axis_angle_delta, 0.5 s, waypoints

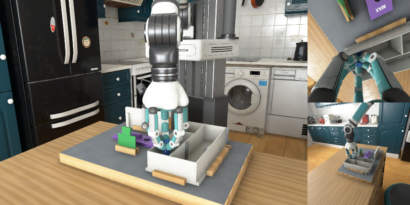R 518 410 93, 1 2 -100, -52 86 1, 10, tips 0 -12 144, 12 -4 144, 8 11 144, -8 11 144, -12 -3 144. Base. Camera 884 801 327, -63 -74 -25, -76 65 -2

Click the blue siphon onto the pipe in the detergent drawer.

position: 0.0 -0.1 0.7; rotation: -0.63 0.77 0.03 0.7; gripper: 4.1; thumb: 0.0 3.4 -3.1; index: -4.2 1.3 -4.9; middle: -2.7 -3.7 -5.0; ring: 2.7 -3.7 -5.0; little: 4.3 1.3 -4.9
base: 0.0 0.0 0.0
